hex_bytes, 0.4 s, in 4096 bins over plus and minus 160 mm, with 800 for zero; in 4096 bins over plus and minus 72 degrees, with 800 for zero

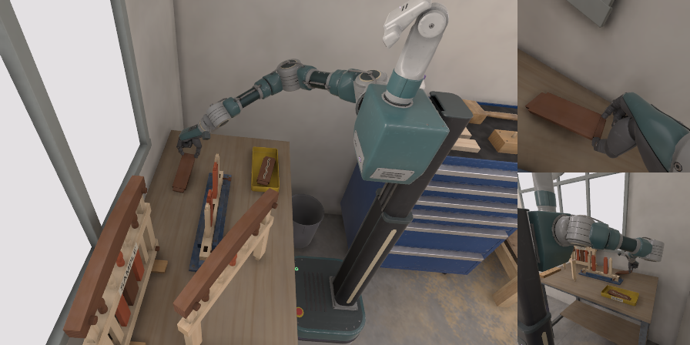R -197 884 983, -5 100 -4, -99 -4 14, 24, tips 15 19 124, 15 72 125, 6 45 66, -10 42 59, -21 41 53. Base. Camera 951, 6 70 71, 100 -9 0

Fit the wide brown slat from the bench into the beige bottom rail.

A9783745471C71B5FDE868008008008008008008007F280C8008008007FD7FF80E800800800
